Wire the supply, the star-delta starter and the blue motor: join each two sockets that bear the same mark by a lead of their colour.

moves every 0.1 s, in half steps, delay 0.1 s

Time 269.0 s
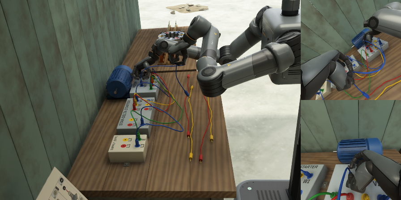C528 R468681651489576436406514532005t517532607i525561609m506544575r487540567e584662661 L516646609497600502599503486000t517462607i524450609m506455563r486457556e542627517

L499502426500466500500e498462449
L498512422498466500500e502460440
L500524420498466499500e506452439
L501532424500468498500e510446438
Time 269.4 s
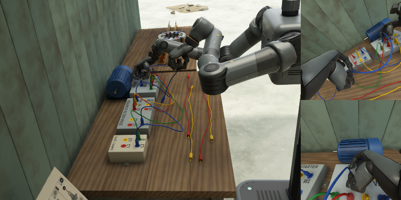C528 R468681651489576436406514532005t517532607i525561609m506544575r487540567e584662661 L516647592496600501599504512000t517462607i524450609m506455563r486457556e542620507

L500534428500472500500e512450448
L500532438498476500500e513462458
L501526459500484498500
L500516475500490498500
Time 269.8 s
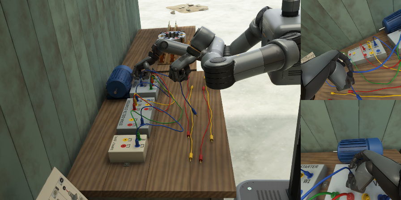C528 R469681651489577437406514532005t517532607i525561609m506544575r487540567e584662661 L516655578496600500595504532000t517462607i524450609m506455563r486457556e544610495

L500506490
L501502498
hold
hold
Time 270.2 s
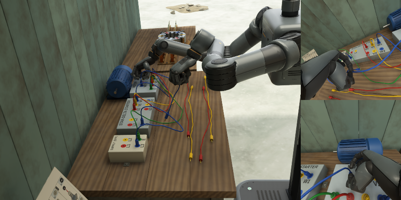C528 R468681651489577437406514532005t517532607i525561609m506544575r487540567e584662661 L516656576497600500594503535000t517462607i524450609m506455563r486457556e545610493

hold
hold
hold
hold
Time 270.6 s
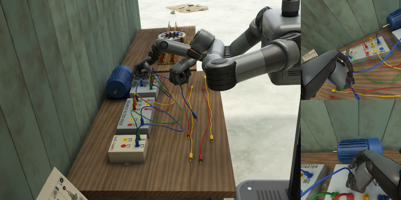C528 R468681651489577437406514532005t517532607i525561609m506544575r487540567e584662661 L516656576497600500594503534000t517462607i524450609m506455563r486457556e545610493

hold
hold
hold
hold
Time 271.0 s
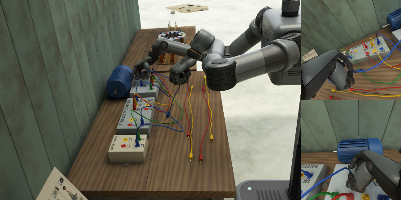C528 R468681651489577437406514532005t517532607i525561609m506544575r487540567e584662661 L516656576497600500594503534000t517462607i524450609m506455563r486457556e545610493

hold
hold
hold
hold
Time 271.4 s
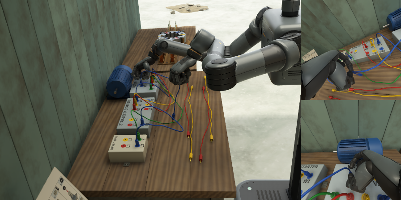C528 R468681651489577437406514532005t517532607i525561609m506544575r487540567e584662661 L516656576497600500594503534000t517462607i524450609m506455563r486457556e545610493

hold
hold
hold
hold
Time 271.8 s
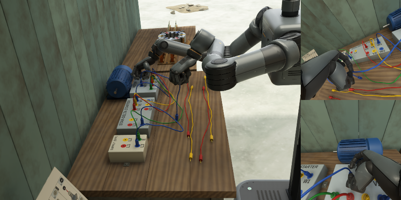C528 R468681651489577437406514532005t517532607i525561609m506544575r487540567e584662661 L516656576497600500594503534000t517462607i524450609m506455563r486457556e545610493

hold
hold
hold
hold
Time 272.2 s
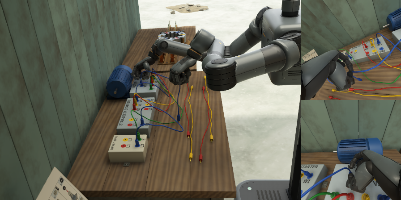C528 R468681651489577437406514532005t517532607i525561609m506544575r487540567e584662661 L516656576497600500594503534000t517462607i524450609m506455563r486457556e545610493

hold
hold
hold
hold
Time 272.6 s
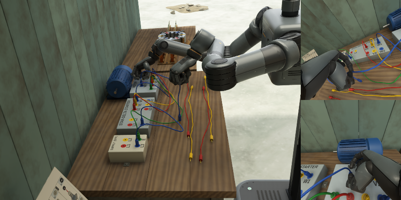C528 R468681651489577437406514532005t517532607i525561609m506544575r487540567e584662661 L516656576497600500594503534000t517462607i524450609m506455563r486457556e545610493

L501504496
L504508489
L507516486
L509524488
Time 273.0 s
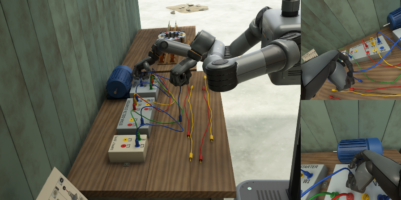C528 R468681651489576436406514532005t517532607i525561609m506544575r487540567e584662661 L517657574497600500594503534000t517462607i524450609m506455563r486457556e546611492

L508534500
L508542515
L506548527
L506552536e488522536
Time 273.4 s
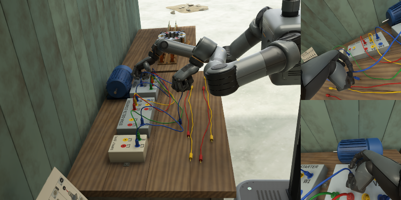C528 R468681651489577437406514532005t517532607i525561609m506544575r487540567e584662661 L518665575497600500594503534000t517462607i524450609m506455563r486457556e546614492

L506554542
L506552544
L507554546
L505552548
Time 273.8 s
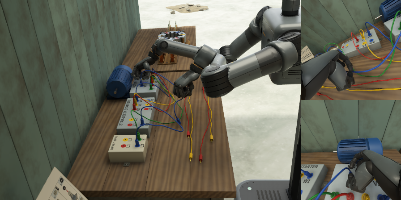C528 R469681651489577437406514532005t517532607i525561609m506544575r487540567e584662661 L520677585497600500594503535000t517462607i524450609m506455563r486457556e543620501

L505552548
L507552548e496522552
L507548548
L504542544
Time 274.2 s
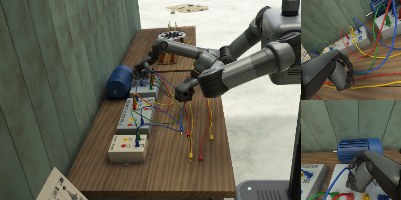C528 R468681651489577437406514532005t517532607i525561609m506544575r487540567e584662661 L521689595497600499594503535000t517462607i524450609m506455563r486457556e542627513

L504536536
L503528530
L503518520
L501512512
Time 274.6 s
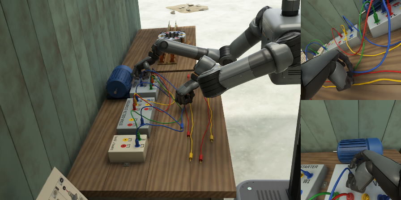C528 R468681651489577437406514532005t517532607i525561609m506544575r487540567e584662661 L522696603497600500594503535000t517462607i524450609m506455563r486457556e543631522

hold
hold
hold
Lt501494497i500505496m500500501r500501501
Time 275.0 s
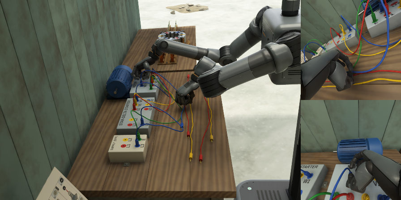C528 R468681651489577437406514532005t517532607i525561609m506544575r487540567e584662661 L522697604497600500594503534000t517462607i524450609m506455563r486457556e543632524

Lt501502499i501495499m500501505r500502504
Lt500511500i501485500m500501509r500501507
Lt500515502i502482501m500499508r500502509
Lt500514503i502485501m500500506
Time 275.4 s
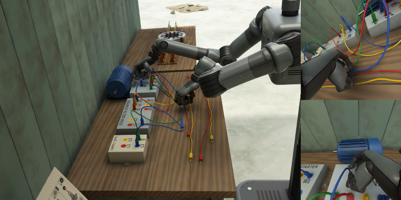C528 R468681651489576436406514532005t517532607i525561609m506544575r487540567e584662661 L522697604497600500594503534002t517467607i525441608m506456570r487458561e543632523

Lt500506500i501493500m500500504
Li500499500
hold
hold
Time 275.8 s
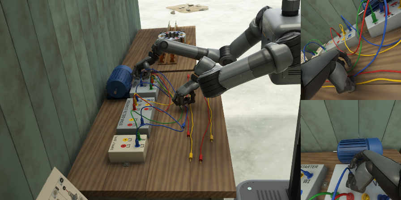C528 R468681651489577437406514532005t517532607i525561609m506544575r487540567e584662661 L522697604497600500594503534016t517476607i526431609m506456575r487460566e543632523

hold
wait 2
L500498500
L500496500
L500492500
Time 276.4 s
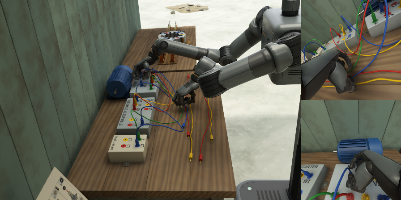C528 R468681651489577437406514532005t517532607i525561609m506544575r487540567e584662661 L522697604497600500594503534015t517476607i526432609m506456575r487460566e543632523

L502484500
L502472500
L500458500
L500448500e491474498
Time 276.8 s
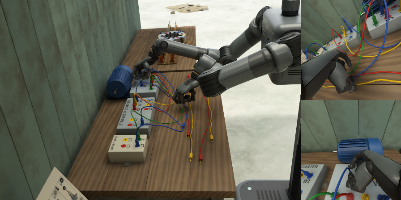C528 R468681651489576436406514532005t517532607i525561609m506544575r487540567e584662661 L522694604497600500594503534015t517476607i526432609m506456575r487460566e543631523

L500444500
L500456500
L500480500
hold
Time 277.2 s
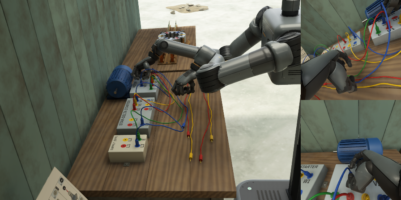C528 R469681651489576436406514532005t517532607i525561609m506544575r487540567e584662661 L522683604497600500594503534015t517476607i526432609m506456575r487460566e541626522

hold
hold
L500486500t500498501i500501500
L500468500498502500500t500498500i500503499m500500499e496482499
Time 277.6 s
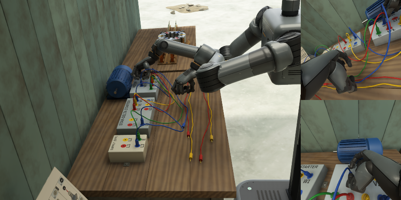C528 R468681651489576437406514532005t517532607i525561609m506544575r487540567e584662661 L522682604497600500594503534015t517476607i526432609m506456575r487460566e541626522

L499450496492506502500i500502500m500501500e489448505
L499440486484510504500i500501499m500501500e485416506
L493452461475516506500t500496499i500504499m500500498r500500498e488404493
L488474433466522506500t500501500i500501500m500499500r500500501e494420473
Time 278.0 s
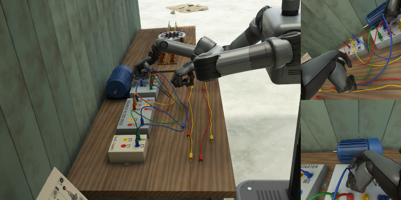C528 R468681651489576436406514532005t517532607i525561609m506544575r487540567e584661661 L521671602494599492596508528012t517474607i526434608m506457575r487460566e539616523

L480490398463524507500t500498500i500503500m500500499r500500499e502442440
L474498371463524507500t500500501i500499501m500500501r500500501e513458413
L472500354463524507500t500499500i500501500e522456402
L475502356463522507500i500498500m500500501e531460402
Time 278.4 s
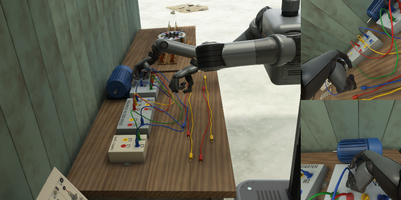C528 R468681651489576436406514532005t517532607i525561609m506544575r487540567e584662661 L516669577485593466598518507009t518472608i525436609m506456574r487460566e540601510

L479502375463524509500i500499500e533466420
L483508401463524507500e528478442
L488524433463524507500e512496481
L495550462463522507500e492518510
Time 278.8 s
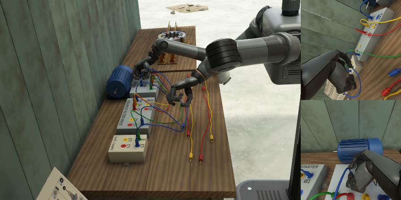C528 R469681651489576436406514532005t517532607i525561609m506544575r487540567e584661661 L511670550472579446596523483010t517472607i526435608m506456575r487460566e546594492

L498576484469520507500e478536540
L500590498475516506500
L500576502486510503500
L502550500
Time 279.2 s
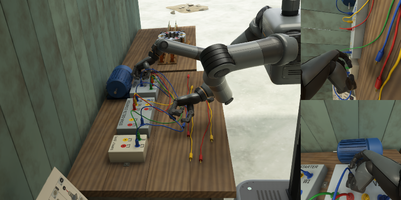C528 R468681651489577437406514532005t517532607i525561609m506544575r487540567e584662661 L510686547460564435591521465010t517472607i526435609m506456575r487460566e543601498

L502522500500500500500
hold
hold
hold
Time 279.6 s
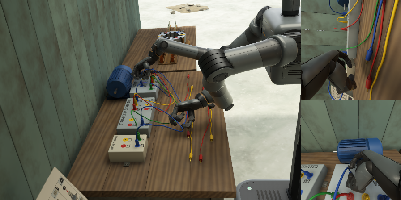C528 R469681651489577437406514532005t517532607i525561609m506544575r487540567e584662661 L510690547459564434591521464010t517472607i526435609m506456575r487460566e542606501

hold
L500502500
L500506500
L500512500500498500500
L500516500
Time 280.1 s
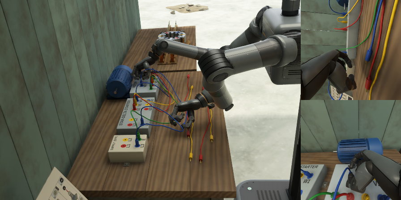C528 R469681651489577437406514532005t517532607i525561609m506544575r487540567e584662661 L510691547459564435591521464010t517472607i526435609m506456575r487460566e542606501

L500520500502496500500
L500522500e498514509
L501520506500498500500e496514517
L505518513500498500500
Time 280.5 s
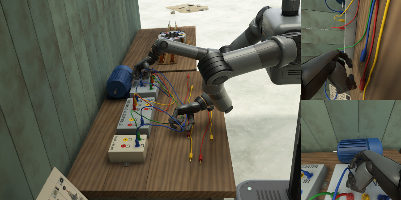C528 R468681651489577437406514532005t517532607i525561609m506544575r487540567e584662661 L510695547461564434592521467010t517472607i526435609m506456575r487460566e541609502

L507512523
L512508532
L513504538
L511502540t501500501
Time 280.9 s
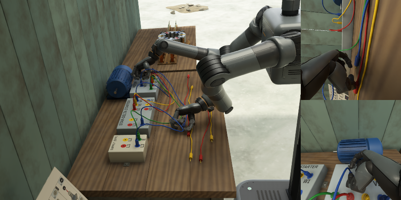C528 R468681651489577437406514532005t517532607i525561609m506544575r487540567e584661661 L511698552462564434592521468010t517472607i526435609m506456575r487460566e541613507

L511500540e496514534
L511502537e496508534
L508506525
L506510515
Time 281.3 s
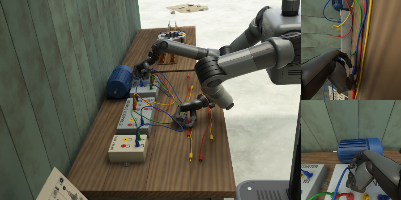C528 R468681651489577437406514532005t517532607i525561609m506544575r487540567e584662661 L514699561462564434592521468010t518472608i526435609m506456575r487460566e540617514

L501510506
L500508502
L500508500
Lt501500499
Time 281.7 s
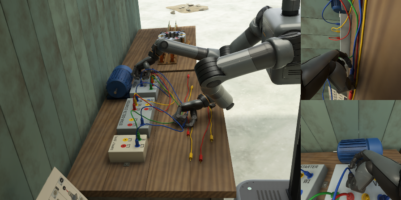C528 R469681651489577437406514532005t517532607i525561609m506544575r487540567e584662661 L515700563462564434592521468010t516472608i526435609m506456575r487460566e540619516

hold
Lt503501500
L500502498500498500500t503498500i500502500
L500498498t502496501i499504501
L500496498i500504500
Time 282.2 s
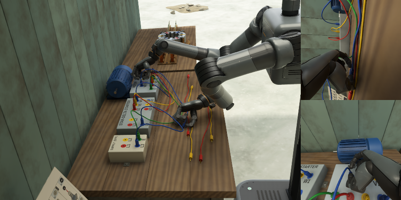C528 R469681651489577437406514532005t517532607i525561609m506544575r487540567e584662661 L515700563462564433592521468009t516472607i526436609m506456575r487460566e540619516

Lt501496500i499505500
Li500505500
Li500505500
Lt501503500i500505500
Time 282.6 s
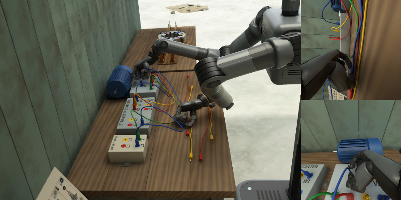C528 R468681651489576436406514532005t517532607i525561609m506544575r487540567e584662661 L515700562463564433593521468002t517468608i525441609m506456575r487460566e540618516

Lt501500500i500502499
Lt501496499i500504498m500500498r500500499
L502504500m500500497r500500497
hold
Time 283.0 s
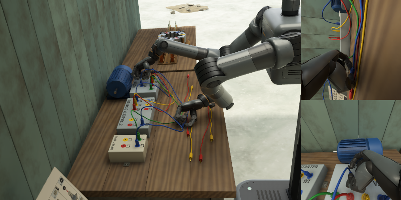C528 R468681651489577437406514532005t517532607i525561609m506544575r487540567e584662661 L515700562463564433592521468001t517469608i525445609m506456574r487460566e540618516

Lt501495498i500504498m500500497r500500497
L500504500t501494498i499505498m500500497r500500497
Li500506497m500500497
Lt502493497i499507496m500500497r500500497
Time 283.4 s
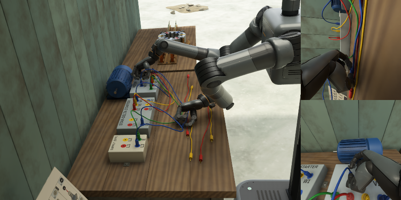C528 R469681651489577437406514532005t517532607i525561609m506544575r487540567e584662661 L515700562462564433592521468001t516467607i525445609m506456570r487460562e540619516

Lt502492497i499508496m500500497r500500497
L500500500t503487495i499512493m500500497
L500492500502500500500t505480489i499519487r500499498
L500476500506500499500t505476486i498522483m500499498
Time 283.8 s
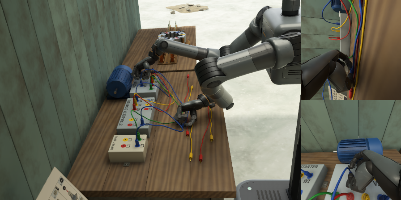C528 R469681651489577437406514532005t517532607i525561609m506544575r487540567e584662661 L515700563463564433592521468000t516467608i525445609m506456567r487460559e540619516

L498450500514496499500t505479489i499519487m500499498r500499498
L493428504522492497500t504484492i499515490m500500497r500499498e501454461
L488406509530490495500t504487494i499512493m500499497e506440447
Re500500500 L483388514536488494500t504486493i499514491m500499499r500499499e511438442
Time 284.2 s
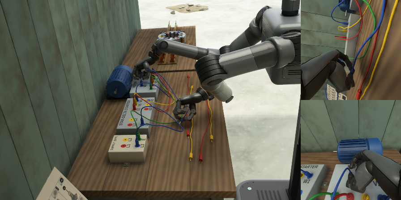C528 R468681651489576436406514532005t517532607i525561609m506544575r487540567e584662661 L514690563465572439594523473000t515467608i525445610m506455564r487458557e540612510

L478378521536488494500t504487494i499512492e516442445
L473380527536488496500t504486493i499513491r500499500e517448457
L467384534536488496500t504487493i499512492e514454472
L462396542536488494500e509464488
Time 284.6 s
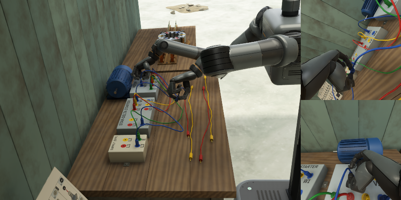C528 R468681651489576436406514532005t517532607i525561609m506544575r487540567e584662661 L510665568474587459596524488001t515467608i525445610m506454563r486457556e543600498

L458420547536488494500e503480497
L452440550538488495500e499494504
L451464555538490495500m500501500e493506516
L451484555538490495500t504485493i499513491e491514516
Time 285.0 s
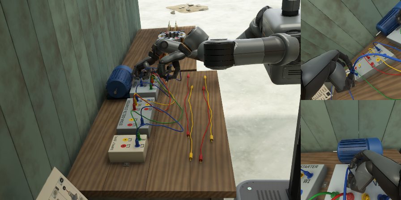C528 R469681651489577437406514532005t517532607i525561609m506544575r487540567e584662661 L500646581481597486598519505001t515467608i525445610m506454563r486457556e544595498

L451494555538488495500t505483491i499516489e489518525
L451498555536488496500t505481489i499518487
L455502552536488496500t506478488i499520485
L458504547538488495500t506476486i498522483
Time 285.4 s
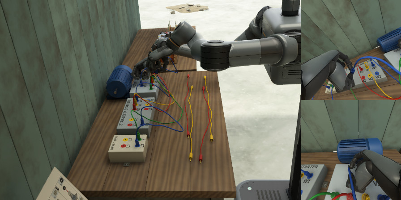C528 R468681651489577437406514532005t517532607i525561609m506544575r487540567e584662661 L490645593486599509598513516000t515467608i525445610m506455563r486457556e542598502

L462504540538488497500t507475484i498523481
L469508534538488497500
L473520527538490495500
L478538521536490496500e503540493
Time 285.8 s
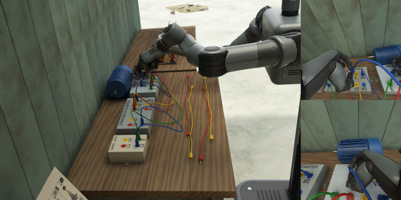C528 R468681651489577437406514532005t517532607i525561609m506544575r487540567e584662661 L482645603488593535596502528000t514467608i525445610m506455563r486457556e541605505

L483560516536488496500
L490580511534490496500
L495592503526492496500t507477486i499521483
L500594500516494498500t507479487i499520484e514558497
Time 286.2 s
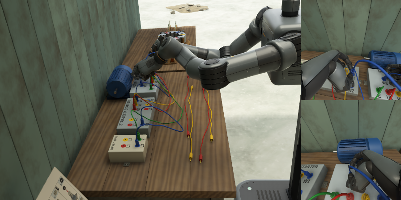C528 R468681651489577437406514532005t517532607i525561609m506544575r487540567e584662661 L478657608488581557594490534000t514467608i525445610m506455563r486457556e542617504

L502584500508498500500t506481489i498518486e511544502
L502568501t505485492i499514490m500499499r500500499e509536504
L500544500t505488494i499512492e505524505
L500526500e503512503
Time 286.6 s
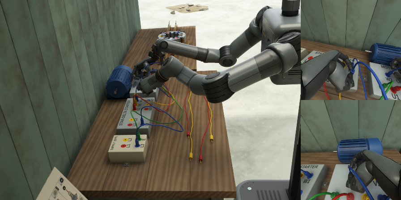C528 R468681651489577437406514532005t517532607i525561609m506544575r487540567e584662661 L478675608487576563593486535000t514467608i525445610m506455563r486457556e544628504

Lm500500501r500500501
hold
hold
hold
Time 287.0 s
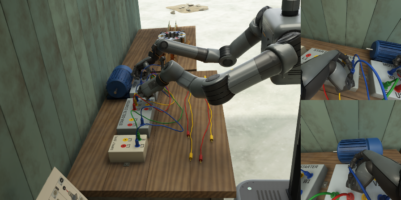C528 R468681651489577437406514532005t517532607i525561609m506544575r487540567e584662661 L478679608487576563593486535001t515467608i525445610m506454563r486457556e545629504

L500500498
hold
hold
hold
